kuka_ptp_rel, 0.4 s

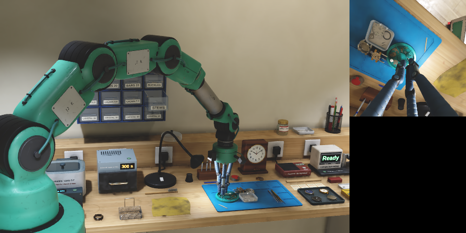R joints 6 53 28 51 0 48 -127, 936 -95 38, 0 0 -100, -86 -52 0, 12. Torso joints 282. Camera -618 -860 846, 81 52 -28, 55 -83 2

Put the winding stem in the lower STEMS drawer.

PTP_REL {A1 0.12, A2 0.70, A3 -0.01, A4 -0.36, A5 0.00, A6 -0.27, A7 1.62}
